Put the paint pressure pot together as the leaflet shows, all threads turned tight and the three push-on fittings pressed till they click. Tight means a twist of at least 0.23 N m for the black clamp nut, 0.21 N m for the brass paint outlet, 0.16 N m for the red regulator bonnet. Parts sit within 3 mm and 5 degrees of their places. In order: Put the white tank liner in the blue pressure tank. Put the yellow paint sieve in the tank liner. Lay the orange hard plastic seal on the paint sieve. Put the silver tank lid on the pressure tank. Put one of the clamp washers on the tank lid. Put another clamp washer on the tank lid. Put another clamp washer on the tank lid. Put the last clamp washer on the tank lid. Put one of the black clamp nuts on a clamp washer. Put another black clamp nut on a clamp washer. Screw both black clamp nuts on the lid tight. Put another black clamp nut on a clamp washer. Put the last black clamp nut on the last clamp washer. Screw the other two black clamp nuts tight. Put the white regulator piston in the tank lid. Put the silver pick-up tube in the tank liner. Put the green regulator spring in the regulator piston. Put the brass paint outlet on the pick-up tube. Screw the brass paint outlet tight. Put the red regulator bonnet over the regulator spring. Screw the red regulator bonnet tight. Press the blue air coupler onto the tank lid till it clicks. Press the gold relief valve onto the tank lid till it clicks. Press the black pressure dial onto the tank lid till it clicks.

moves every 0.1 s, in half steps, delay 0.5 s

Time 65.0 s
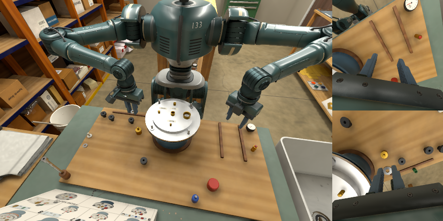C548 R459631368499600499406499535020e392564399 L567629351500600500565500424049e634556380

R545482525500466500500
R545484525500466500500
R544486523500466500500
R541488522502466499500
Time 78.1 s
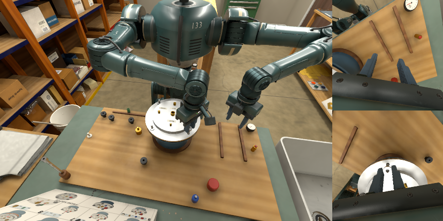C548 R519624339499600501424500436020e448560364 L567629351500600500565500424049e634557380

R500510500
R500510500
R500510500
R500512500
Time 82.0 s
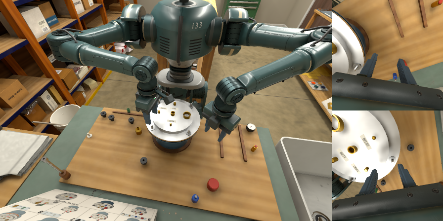C548 R480620351500600500465500406049e410560380 L538625332500600501569500427049e606550356

R412532559500476500500 L393502498500496500500e396504496
R413532560500476500500 L391502507498496501500
R413534560501476502500 L395512511498496501500
R413532560501476502500 L399522514498496501500
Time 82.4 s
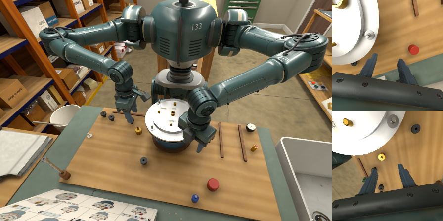C548 R461627358500600500481500402049e393563397 L519626322500600500571500429049e585553348

R413532557500474500500 L417544511498494501500
R414536559500474500500 L437566508
R424542552500476503500 L461584504498496501500
R436550544500476503500 L481594501498496501500
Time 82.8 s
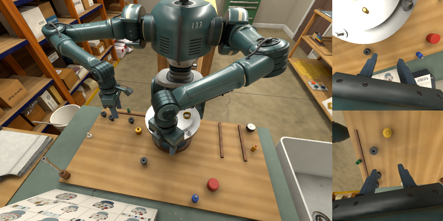C548 R441634370500600500499500400049e382566420 L496626320500600501573500431049e562554346

R455548530500480500500 L496580498
R474538516500486500500 L500554497500498500500
R490522507 L502528499
L500510500
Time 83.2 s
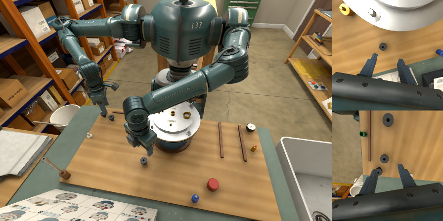C548 R422642383501600500518500402049e380569446 L475633323500600500575500434049e542563350

hold
hold
hold
hold
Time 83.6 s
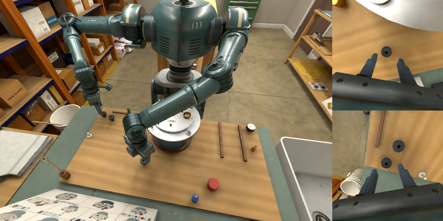C548 R409653392500600500534500406049e381569456 L471652323500600500577500436049e537574353

hold
R502500499
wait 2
R501504502500498500489 L501506502500500500489
R501512502 L500514503
R504522502502500499500 L499522506
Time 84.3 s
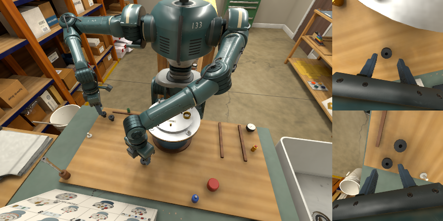C548 R409654392500600500535500406049e381569456 L471653323500600500577500436049e536575353

R505528504 L499528506
R504528502 L500528503
R501526502 L500524503
R500518500 L498518501
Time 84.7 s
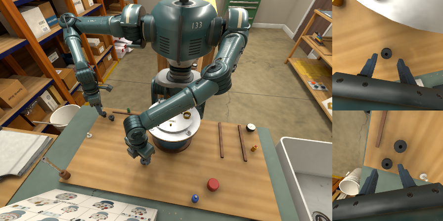C548 R409654392500600500535500406049e381569455 L471653323500600500577500436049e537575353

R500512500 L498512501
L500506500
hold
hold
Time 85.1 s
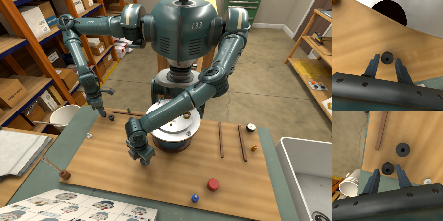C548 R410660392501600500535500406038e381569452 L471660324500600500577500436038e535578354

R500500500500500500487 L500500500500500500486
hold
hold
hold
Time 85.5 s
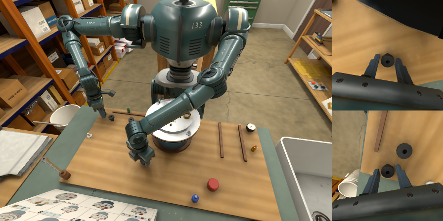C548 R410662392500600500535500407038e380570451 L471662324500600500577500436038e535580355

hold
R500500500500500500496
hold
hold
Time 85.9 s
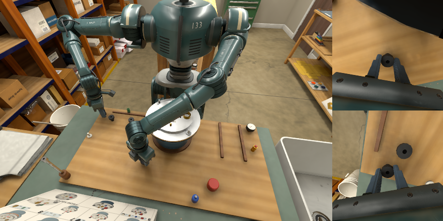C548 R410662392500600500535500407029e380570451 L471662324500600500577500436029e535580355

R502490499500498500500 L500488500500498500500
R505476496500494500500 L500472500500494500500
R513462491500484500500 L500446500500490500500
R524452482501476502500 L500422500500484500500
R539450475501470502500 L500406500500478500500
R550454467500466500500 L501400502500476500500
R558458461500464500500 L504398505500474500500
R561462458500462500500e497496428 L509402509500472500500
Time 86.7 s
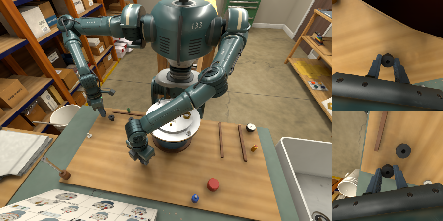C548 R410660392500600500537500407028e380569452 L471659324500600500578500438029e536578354

R563464457500464500500e500492421 L520412520500472500500
R564464456500464500500e505490418 L533420533500470500500
R564464456500464500500e512488417 L549442548503470500500e563438494
R564462456500464500500 L560460560503470500500e571444496
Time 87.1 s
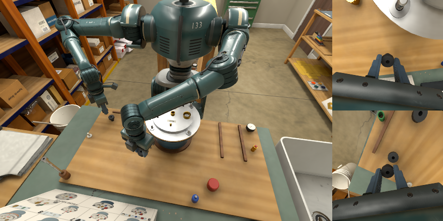C548 R418649387500600500557500418028e380570446 L471639324500600499587500451029e539566351

R566462455499464498500 L569480569502472499500
R566464455499464498500 L571490572502474499500
R564464456500464500500 L573496573501474502500
R564464456500464500500 L574498575503474500500
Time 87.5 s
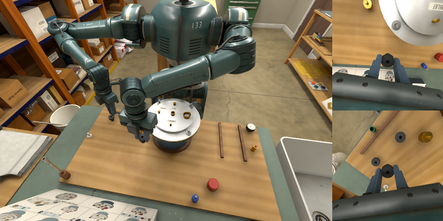C548 R432641377499600500578501437028e381568429 L475620329500600499596500471029e547552350

R564462456500464500500 L574498575502474499500
R563464457500464500500e545478433 L573498573502474499500
R564464456500464500500e552472435 L573500573502476499500
R564464456500464500500 L571502572502476499500
